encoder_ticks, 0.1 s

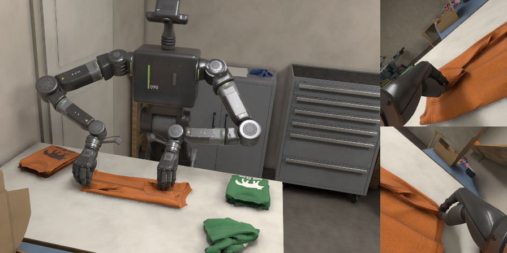R joints 59 57 -100 119 0 -65 98, 428 -225 787, 20 -1 -98, 98 -7 20, 0, tips 14 38 124, 22 50 126, 9 52 127, -12 47 121, -27 49 109. L joints 47 35 -92 121 -4 -83 89, 381 69 792, 20 -2 -98, -98 7 -20, 0, tips 14 -39 125, 21 -52 126, 4 -51 126, -12 -47 122, -28 -49 109. Torso joints 310. Base. Camera 1698 307 1590, -92 -10 -37, -13 99 7
2714,2694,913,3403,2051,1311,3161,0,14,38,124,22,50,126,9,52,127,-12,47,121,-27,49,109,2587,2448,1007,3430,2007,1102,3059,0,14,-39,125,21,-52,126,4,-51,126,-12,-47,122,-28,-49,109,310,0,0,2048

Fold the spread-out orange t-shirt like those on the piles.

2712,2695,913,3403,2048,1311,3163,0,19,67,110,19,35,119,5,42,121,-13,50,122,-28,52,110,2586,2448,1006,3430,2007,1103,3059,0,19,-71,110,19,-35,118,5,-44,121,-13,-50,122,-29,-52,110,310,0,0,2048
